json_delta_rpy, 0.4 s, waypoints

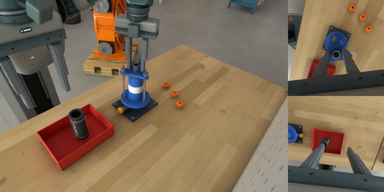R 480 -279 266, 0 0 -100, -33 -94 0, 74. L 555 23 195, 0 0 -100, 98 18 0, 39. Camera 797 -474 541, -28 69 -66, 91 42 5

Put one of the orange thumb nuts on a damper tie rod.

{"right": {"position": {"x": 0.4, "y": 0.0, "z": -0.2}, "rotation": {"roll": -0.1, "pitch": 0.0, "yaw": 0.0}}, "left": {"position": {"x": 1.2, "y": 0.2, "z": 17.6}}}
